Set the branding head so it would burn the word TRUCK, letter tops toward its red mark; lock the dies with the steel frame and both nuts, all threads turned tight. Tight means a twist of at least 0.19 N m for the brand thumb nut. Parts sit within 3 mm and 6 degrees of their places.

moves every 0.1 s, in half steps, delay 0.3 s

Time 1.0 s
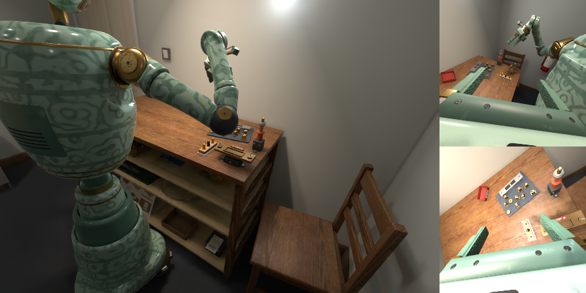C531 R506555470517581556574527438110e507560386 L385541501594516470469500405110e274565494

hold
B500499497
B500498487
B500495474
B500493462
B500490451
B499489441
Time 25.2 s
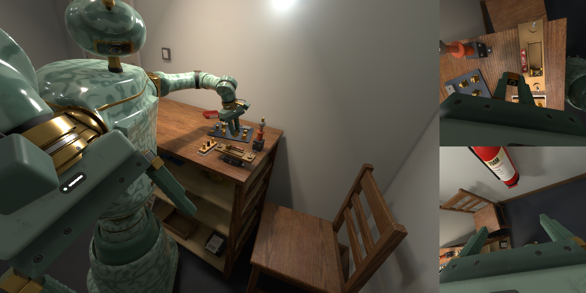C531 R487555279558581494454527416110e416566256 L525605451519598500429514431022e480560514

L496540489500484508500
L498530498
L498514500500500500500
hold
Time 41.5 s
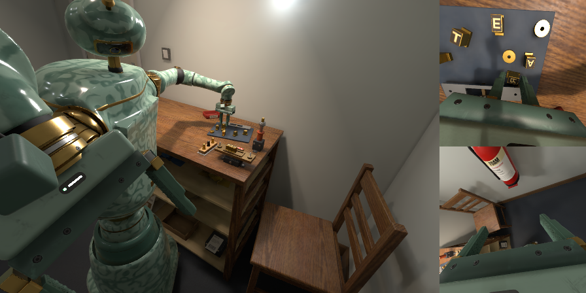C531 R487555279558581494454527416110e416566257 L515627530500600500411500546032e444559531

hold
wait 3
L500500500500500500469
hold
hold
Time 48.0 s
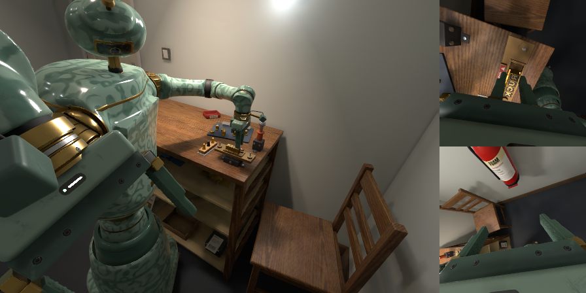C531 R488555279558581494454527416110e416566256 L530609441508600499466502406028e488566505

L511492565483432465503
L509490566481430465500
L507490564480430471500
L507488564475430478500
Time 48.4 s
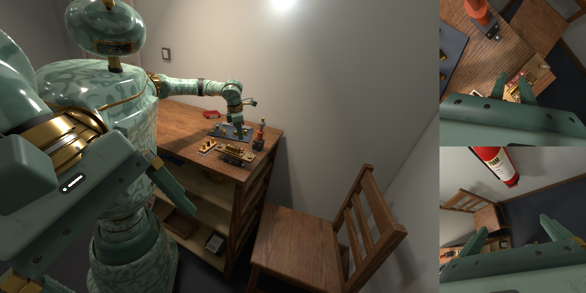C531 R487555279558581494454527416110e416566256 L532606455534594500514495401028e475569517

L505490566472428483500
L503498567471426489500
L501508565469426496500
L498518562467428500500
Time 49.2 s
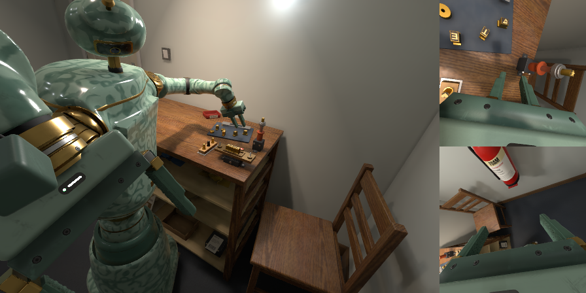C531 R487555279558581494454527416110e416566256 L534606482547588512586458471031e458571526

L491518559473432528500
L493516558475432529500
L493522556479436529500
L493528546485442525500
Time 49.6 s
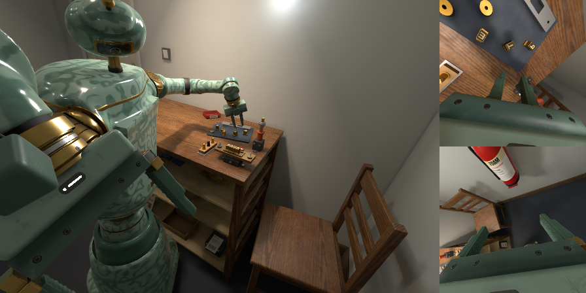C531 R487555279558581494454527416110e416566256 L533610493527596511594471519031e458571526

L494530534491456518500
L497526515498476509500
L499520504
hold
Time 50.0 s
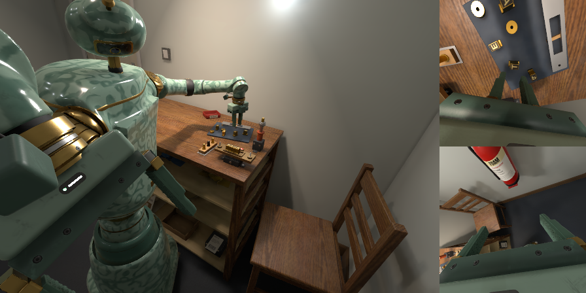C531 R487555279558581494454527416110e416566256 L532616506502600501575498566031e462573523

hold
hold
hold
hold
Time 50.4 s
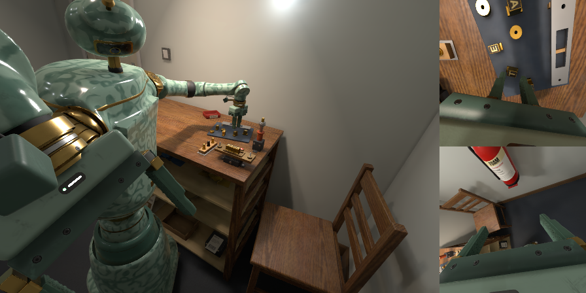C531 R487555279558581494454527416110e416566256 L532620507500600501570500571031e462574523

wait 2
L498514500
L496528501
L496534501
L498532500
L500524500
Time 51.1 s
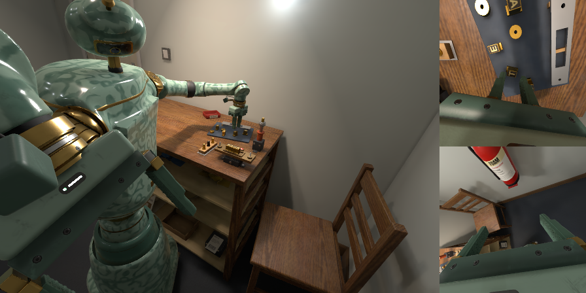C531 R487555279558581494454527416110e416566256 L532621507500600501571500571031e462574523

L500518498
hold
L498502500
hold
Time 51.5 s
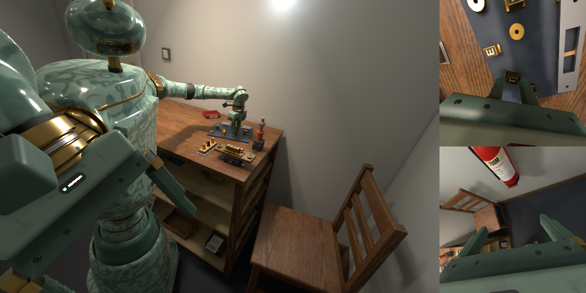C531 R487555279558581494454527416110e416566256 L532628507500600501571500571031e461577523

hold
hold
L500500500
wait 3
L498498500500498500470
hold
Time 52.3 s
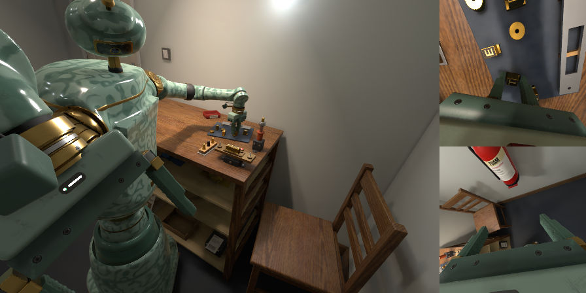C531 R487555279558581494454527416110e416566256 L531629507500600501571500571031e461578523

hold
L500500500
L500490500
L500470500
L502454498501510496500
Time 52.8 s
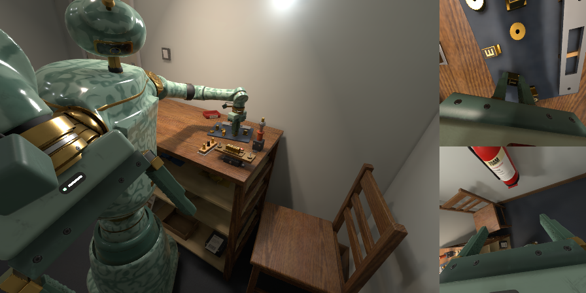C531 R487555279558581494454527416110e416566256 L531629507500600501570500571022e461578523

L502444491504528489500
L506446478511546482500
L510450459519562474500
L511462443526570468500
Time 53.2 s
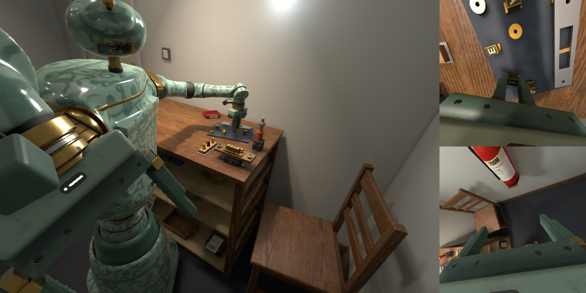C531 R487555279558581494454527416110e416566256 L532620506504600502576496565022e460574524

L511472435528572468500
L513476432531572469500
L513478432531570473500
L511474431532572477500
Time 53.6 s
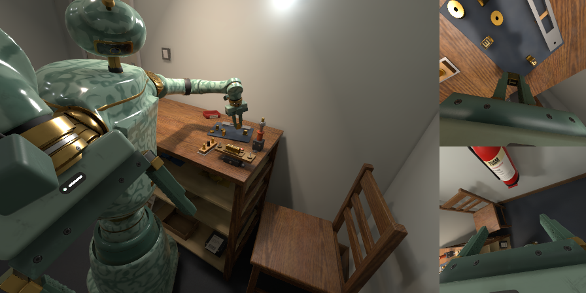C531 R487555279558581494454527416110e416566256 L534612497525596511593473526022e458571526

L508472429534576485500
L504470430536576495500
L504470430535574503500
L502480428533576510500
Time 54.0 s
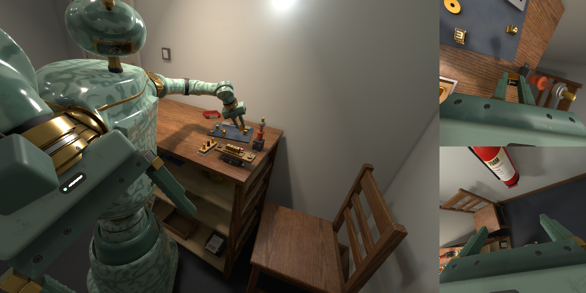C531 R487555279558581494454527416110e416566256 L536607481551585513581457461022e459571525

L500494427530576517500
L497504423527576525500
L495506425525572532500
L493504426520572537500
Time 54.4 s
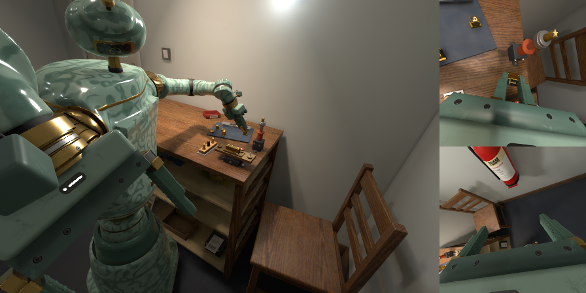C531 R487555279558581494454527416110e416566256 L536603465551586505547477415022e468571521

L491500426516572540500
L491500426514574540500
L491506426512572540500
L493518436511564535500
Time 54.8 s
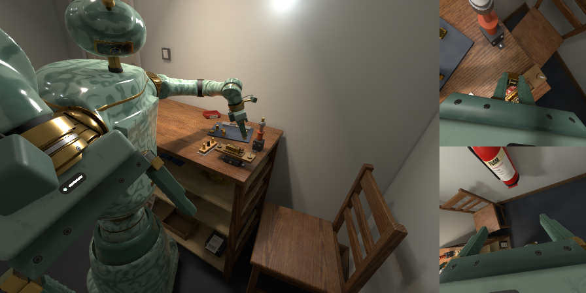C531 R487555279558581494454527416110e416566256 L535604449528596498499499400022e483567510

L494532458507552523500
L495538483502534512500
L497536496
L500522500
